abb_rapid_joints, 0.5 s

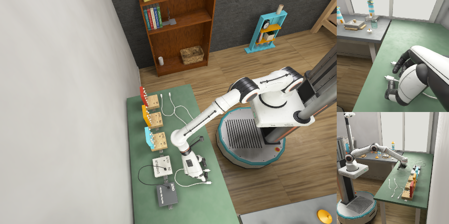R joints -27 63 58 -106 -89 131, 536 450 797, -50 -2 -86, -4 100 0, 12, tips 24 43 154, 25 91 156, 9 62 105, -14 57 94, -30 56 84. Torso joints 478. Base. Camera 640 627 1818, 12 -50 -86, -99 -2 -12
MoveAbsJ [-27.1,63.4,57.7,-105.6,-89.4,131.1], vmax, fine, tool0;
g_MoveTo 11.9;
Set_thumb [24.4,43.3,154.2];
Set_index [24.9,91.2,156.3];
Set_middle [8.7,61.8,105.4];
Set_ring [-13.9,57.3,93.7];
Set_little [-30.2,55.5,84.2];
Set_torso [478.2];
Set_base [0.0,0.0,0.0];

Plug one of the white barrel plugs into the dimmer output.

MoveAbsJ [-27.5,64.1,57.5,-105.9,-88.8,130.5], vmax, fine, tool0;
g_MoveTo 12.0;
Set_thumb [24.4,43.4,154.2];
Set_index [24.6,90.7,156.1];
Set_middle [8.6,62.1,105.2];
Set_ring [-14.0,57.5,93.6];
Set_little [-29.8,55.5,84.2];
